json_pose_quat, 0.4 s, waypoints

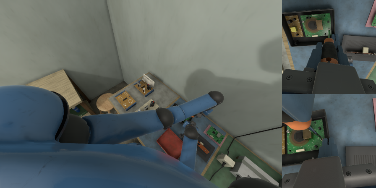R 448 -290 845, 62 -25 -74, -38 -92 -1, 2. L 478 -280 964, 0 0 -100, -61 -79 0, 33. Base. Camera 98 22 1622, 54 17 -83, 30 -95 0
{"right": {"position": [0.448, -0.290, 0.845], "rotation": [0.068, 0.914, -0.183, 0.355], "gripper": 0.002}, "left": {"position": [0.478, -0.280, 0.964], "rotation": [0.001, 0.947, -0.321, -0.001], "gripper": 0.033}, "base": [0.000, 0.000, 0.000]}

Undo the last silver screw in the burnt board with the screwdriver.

{"right": {"position": [0.448, -0.290, 0.846], "rotation": [0.068, 0.915, -0.184, 0.354], "gripper": 0.000}, "left": {"position": [0.478, -0.281, 0.961], "rotation": [0.000, 0.991, 0.134, 0.001], "gripper": 0.023}}
